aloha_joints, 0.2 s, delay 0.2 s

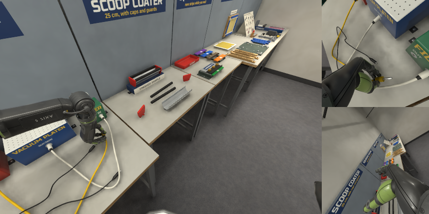R joints 111 52 -55 116 -128 92 -42, 499 -209 1430, 80 56 -19, 57 -82 -3, 96, tips 15 -12 123, 21 106 124, 4 106 125, -13 107 122, -28 104 102. L joints 87 45 -101 97 -95 84 3, 490 225 881, 34 -37 -86, 55 -67 50, 7, tips 11 -35 124, 25 -54 126, 5 -59 127, -12 -47 120, -28 -50 109. Torso joints 428. Base. Camera 105 -10 1401, 71 -9 -69, -13 -99 0
[1.521, 0.792, -1.769, 1.691, -1.655, 1.459, 0.044, 0.07, 0.011, -0.035, 0.124, 0.025, -0.054, 0.126, 0.005, -0.059, 0.127, -0.012, -0.047, 0.120, -0.028, -0.050, 0.109, 1.937, 0.899, -0.961, 2.017, -2.237, 1.605, -0.736, 1.00, 0.015, -0.012, 0.123, 0.021, 0.106, 0.124, 0.004, 0.106, 0.125, -0.013, 0.107, 0.122, -0.028, 0.104, 0.102, 0.428, 0.000, 0.000, 0.000]

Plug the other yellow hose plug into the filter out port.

[1.520, 0.794, -1.769, 1.695, -1.657, 1.457, 0.045, 0.00, 0.019, -0.066, 0.111, 0.019, -0.035, 0.118, 0.005, -0.047, 0.122, -0.012, -0.047, 0.120, -0.027, -0.050, 0.109, 1.937, 0.899, -0.961, 2.017, -2.237, 1.604, -0.736, 1.00, 0.015, -0.012, 0.123, 0.021, 0.106, 0.124, 0.004, 0.106, 0.125, -0.013, 0.107, 0.122, -0.028, 0.104, 0.102, 0.428, 0.000, 0.000, 0.000]
